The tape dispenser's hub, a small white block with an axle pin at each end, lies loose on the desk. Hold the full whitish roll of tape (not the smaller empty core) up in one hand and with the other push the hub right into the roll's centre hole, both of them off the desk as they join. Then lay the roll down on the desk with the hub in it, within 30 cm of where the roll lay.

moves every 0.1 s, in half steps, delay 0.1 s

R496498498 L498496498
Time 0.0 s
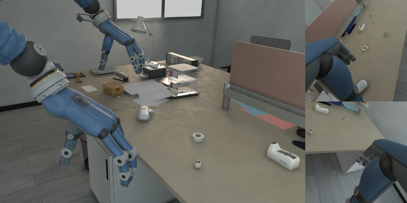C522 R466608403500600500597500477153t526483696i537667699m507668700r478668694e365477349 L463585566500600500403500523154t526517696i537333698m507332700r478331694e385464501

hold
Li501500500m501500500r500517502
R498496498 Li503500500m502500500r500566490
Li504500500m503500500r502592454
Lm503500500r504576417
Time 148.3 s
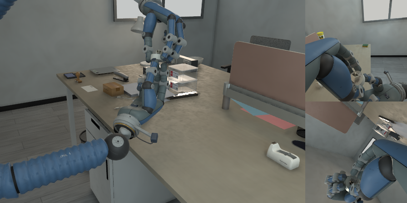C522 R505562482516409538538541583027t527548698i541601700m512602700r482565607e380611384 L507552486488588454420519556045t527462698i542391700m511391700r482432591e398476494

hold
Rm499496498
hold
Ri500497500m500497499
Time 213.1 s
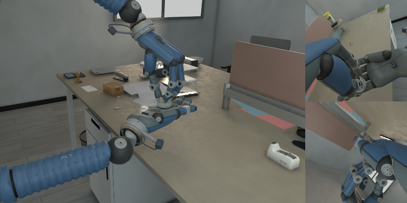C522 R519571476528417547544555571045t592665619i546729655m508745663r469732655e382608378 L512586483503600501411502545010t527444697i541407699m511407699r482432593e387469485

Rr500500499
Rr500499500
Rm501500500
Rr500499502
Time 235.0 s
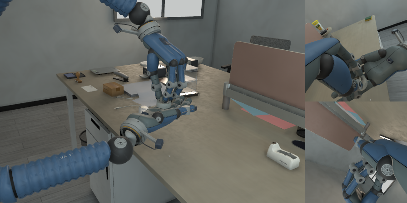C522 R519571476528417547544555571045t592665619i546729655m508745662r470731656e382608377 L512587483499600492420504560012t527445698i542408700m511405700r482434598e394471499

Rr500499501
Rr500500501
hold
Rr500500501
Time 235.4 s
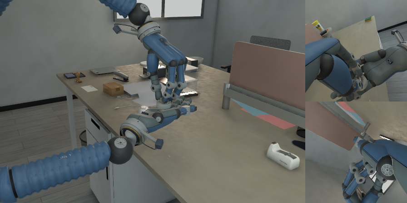C522 R519571476528417547544555571045t592665619i546729655m508745662r470731655e382608377 L512588483499600491420504560012t527445698i542408700m511405700r482434598e394471499

Rm499499500r500500501
hold
Rr500501499
Rm500501500
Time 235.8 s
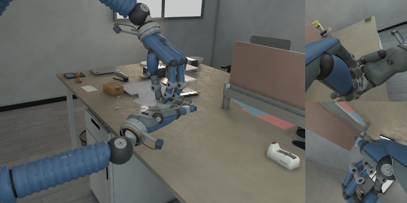C522 R519571476528417547544555571045t592665619i546729655m507744663r469732655e382609378 L512587482499600491420505560012t527445698i542408700m511405700r482434598e394471499

Rr500499500
Rr500500499
Rr500500499
Rm501500500r500498502
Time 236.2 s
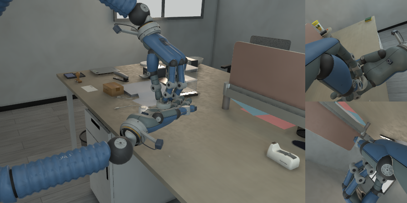C522 R519571476528417547544555571045t592665619i546729655m507745662r469732654e382608378 L512588483499600491420504560012t527445698i542408700m511405700r482434598e394471499

hold
hold
hold
Rr500499501
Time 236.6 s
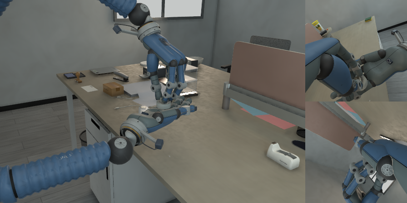C522 R519571476528417547544555571046t592665619i546729655m508745662r469731656e382608378 L512587483499600491420505560012t527445698i542408700m511405700r482434598e394471499

hold
Rm500499500
L498498498502500500500t500491498i499505499m499504499r500500501
Rm500499500r500500501 L498498496504500502500t501484495i499508497m499508497r500500499
Rm500499501 L498498496506500502500t501482495i498509497m499509497r500499496
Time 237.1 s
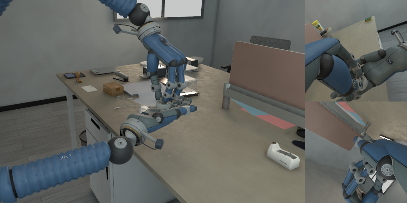C522 R519571476528417548544555571045t592665619i546729655m508745662r469730656e382608378 L512588483499600492420504560012t527445698i542408700m511406700r482434599e394471499

R496492498502500502500m500498502r500501500 L498498494508500504500t502481494i498510496m500509496
R496490498m500498502 L498500496t502479494i498510497m500510496r500499496
R496488500r500501499 L498502496t502477492i498512496m500511495r500499496
R496484500m500499502 L496504498t502476492r500499496
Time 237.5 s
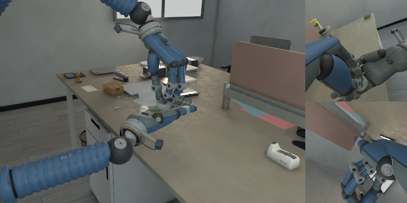C522 R519571476529417547543555571044t592665619i546729655m508743663r469733654e382609378 L512588482497600495420501560009t527443698i542409700m511406699r482433594e395472495

R496484500m500499502 L496506500t502476492i497512496m499512495r500499497
R496484500m500500501r500500499 L496508500
Rm500501499
R496484500502500504500m500502498r500499500
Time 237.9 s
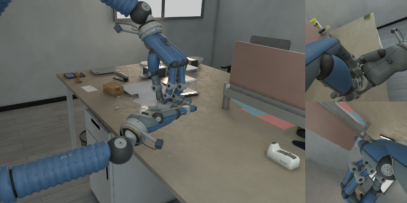C522 R519571476528417547544555571044t592665619i546729655m508743664r469733654e382608378 L512588482497600495420501560009t527443698i542410700m511407699r481432590e395472495

Rm499501499r500497503 L496508498
hold
Rr500497503 L496508498
Rm499499502r500497503
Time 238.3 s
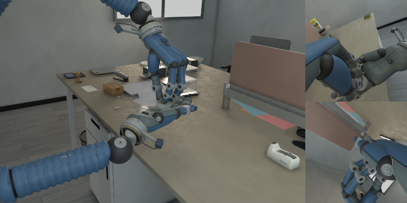C522 R519571476529417547544555571046t592665619i546729655m508746661r470731655e382608377 L512588482497600495420501560009t526443698i542410700m511407699r481432590e395472495

hold
Rm500497503r500497503
Rm500497504
Rm500498502
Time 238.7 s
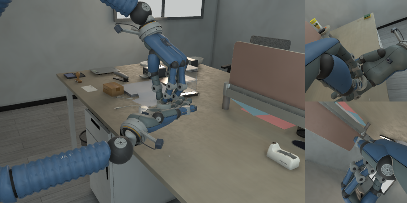C522 R519571476528417547544555571046t592665619i546729655m508746661r470728658e382608378 L512588482497600495420501560009t526443698i542410700m511407699r481432590e395473495

Rm500498503
Rm500498502r499500501
Rm500498503r499501500
Rm499498502
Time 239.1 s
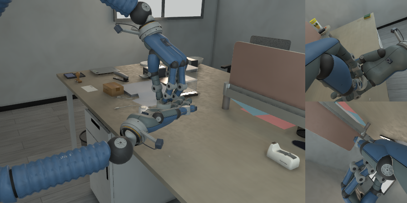C522 R519571476528417547544555571046t592665619i546729655m508746661r470727659e382608378 L512588482497600495420501560009t526443698i542410700m511407699r481432590e395472495

Rr500503498
Rm499497503r500503497
Rr500502498
Rm500498502
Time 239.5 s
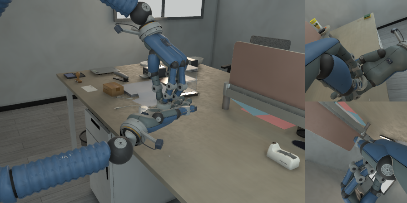C522 R519571476528417547544555571045t592665619i546729655m507745663r469733654e382609378 L512588482497600495420501560009t527443698i542410700m511407699r481432590e395473495

hold
Rm500499501r500498502
hold
hold
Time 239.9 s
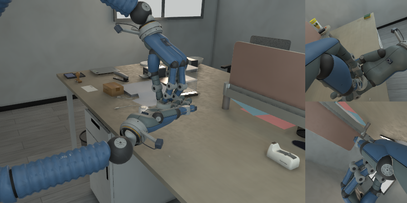C522 R519570476528417547544555571045t592665619i546729655m507744663r469734653e382608378 L512588482497600495420501560009t526443698i542410700m511407699r481432590e395472495

Rr500499501
R496486500m500499501 L496512500502500500500
R496484502r500498502 L496514498
R496482502 L496516498
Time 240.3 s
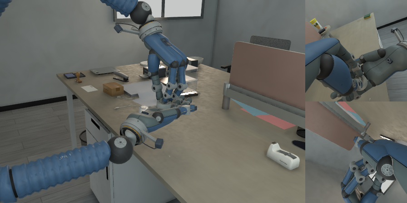C522 R519570476528417547544555571045t592665619i546729655m508744663r469732654e382608377 L512588482497600495420501560009t526443698i542410700m511407699r481432590e395472495

Rm500499501 L494516498504500500500
R496480502504498506500 L494518498
Rm500499502r501499501
Rm500498503r501499502
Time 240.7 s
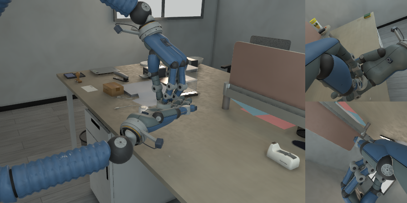C522 R519570476528417548544555571045t592665619i546729655m508745662r469731655e382608377 L512588482498600497420500560009t526443698i542410700m511407699r481432590e395473494

Rm500498503
Rr500498502
hold
Rr499498502
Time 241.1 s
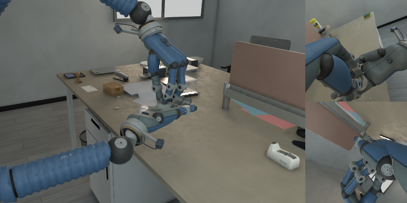C522 R519571476528417548543555571045t592665619i546729655m508745662r470732655e382608378 L512588482498600497420500560009t526443698i542410700m511407699r481432590e394473493

Rm500497503
Rr499499502
hold
R496476504504500506500m499498503 L494518500
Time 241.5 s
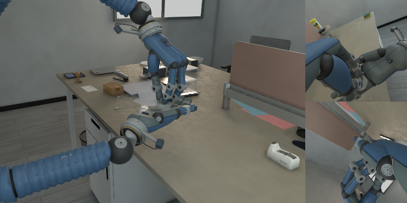C522 R519571476528417548543555571045t592665619i546729655m508744663r469731655e382608378 L512588482498600497420500560009t526443698i542410700m511407699r481432590e394472494

L494522500502500500500
R498474504m499499502 L494524500
R496472504
R496468504504500508500 L494526498502500500500
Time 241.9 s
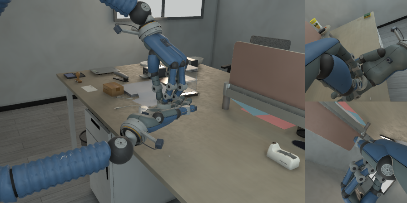C522 R519571476528417547544555571045t592665619i546729655m508745662r469732655e382608378 L512588482498600497420500560009t526443698i542410700m511407699r481432590e394472493

hold
Rm500498503
R496466504506498508500r500497503 L494526500
Rm500496504
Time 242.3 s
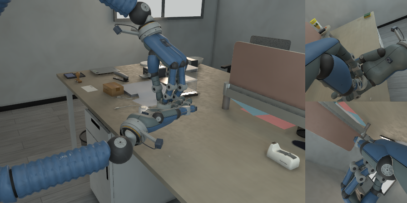C522 R519571476529417548544556570046t592665619i546729655m508747661r469732655e382608378 L512588482498600497420500560009t526443698i542410700m511407699r481432590e394472493

Rm499494506
Rm499495504r500499501
hold
Rm500498502
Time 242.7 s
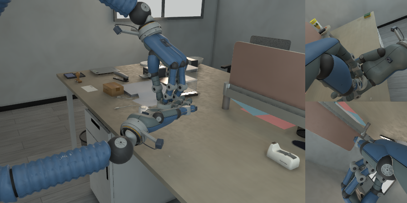C522 R519571476529417547544555571045t592665619i546729655m508744663r469731655e382608378 L513588482498600497420500560009t526443698i542410700m510407699r481432590e394472493

Rm500499502 L492526498502500500500
R494472504 L492522498t502481494i498509497m500509497r500499500
R494474502504498506500m499497504 L492518498t502484495i498508497m500507497
R494478502504498504500m499498503 L494512498t501486496i498507498
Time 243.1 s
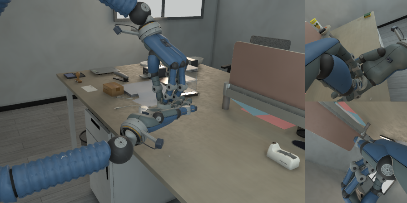C522 R519571476529417548544556571045t592665619i546729655m508745662r470731655e382608378 L513588482498600497420500560009t526443698i542410700m511407699r481431590e394472493

R496480500 L494508498t501487497i498506498m500506498
R496486500504500504500 L494504500t501488497m500505498e518516505
R496490500502500504500m500498503 L494502500i499505498
R496494498 L496500500502500498500t501489497
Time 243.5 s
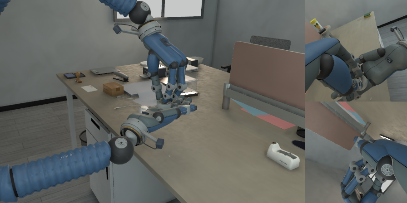C522 R519570476527416547544555571045t592665619i546729655m507745663r469731655e382608378 L512588482499600498420500560010t526444698i542410700m511407699r481431590e394472493

R496496498500500504500m500498502 L496498500
Lm500504499
Rm500499500r499500501
Rr499500500 L498500498500500500500
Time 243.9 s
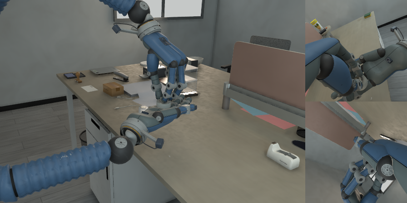C522 R519570476527416547544555571044t592665619i546729655m508743664r470730656e382608378 L512587482499600498420501560010t526444698i542410699m511407699r481431590e393471493

R498498496500500502500 Lt501490497
Li499505499
Rr500501500
R496496498 L496498500
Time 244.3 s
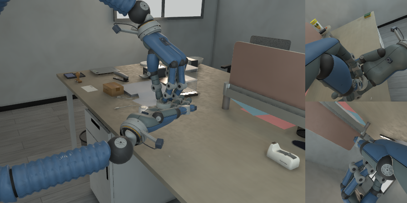C522 R519570476528417547544555571044t592665619i546729655m508743664r469730656e382608378 L512587482499600498420500560010t527444698i542409700m511406700r481431590e393471493

Rr501500500 L496498500
hold
Rm500501499r501499501
Rr501502497
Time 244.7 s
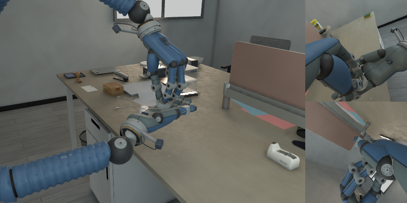C522 R519571476528416547544555571044t592665619i546729655m508743664r469730658e382608378 L512587482499600498420501560010t527443698i543408700m511406700r481431590e393471493

Rm500501499
hold
Rr500503495
Rr500503494
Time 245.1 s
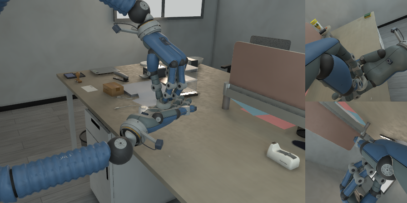C522 R519571476528416547544555571045t592665619i546729655m508744663r470729659e382609378 L512587482499600498420500560010t528443698i543408700m511406700r481431590e393471493

Rr500504494
Rr500502494
Rr500501496
Rr500499501
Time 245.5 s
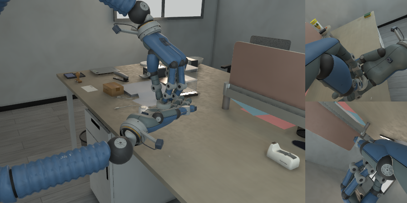C522 R519571476528417547543555571045t592665619i546729655m508744662r470732653e382608378 L512588482499600498420500560010t527443698i543409700m511407700r481431590e393471493

Rm500501500r500497505
hold
Rr500500501
Rm500501499 Lt500492498i499505498m500504498
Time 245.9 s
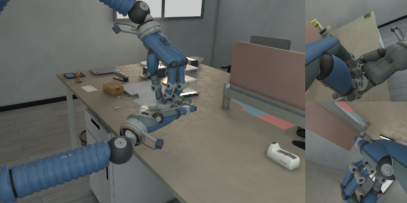C522 R519571476528417548543555571046t592665619i546729655m508746661r470730656e382608378 L512587482499600498420501560010t527443698i542409700m511407700r481431590e393471494

Rm500501498 Lt500491498
Rm500501498
Rm500500499 Lt500489497i498505498m500505498
Rm500497503r500500501 Lt501482495i498508497m500508497r500501502
